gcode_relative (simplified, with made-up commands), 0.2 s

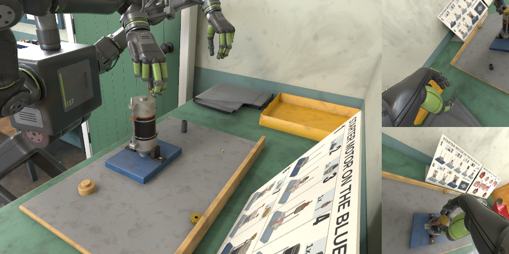R 433 -135 206, 0 1 -100, 71 -70 0, 22, tips 15 29 124, 24 65 125, 6 67 125, -10 42 56, -22 42 51. L 529 212 239, 0 0 -100, -76 65 0, 33, tips 15 -23 125, 24 -70 125, 6 -71 125, -10 -40 66, -22 -39 59. Base. Camera 678 -728 427, -21 87 -46, 96 26 5

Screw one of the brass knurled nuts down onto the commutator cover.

T1 G91 G1 X-0.4 Y-0.3 Z0.2 A-0.1 B0.1 C20.9 S23.1
T2 G91 G1 X0.0 Y-0.3 Z0.0 A0.0 B0.0 C0.0 S32.3
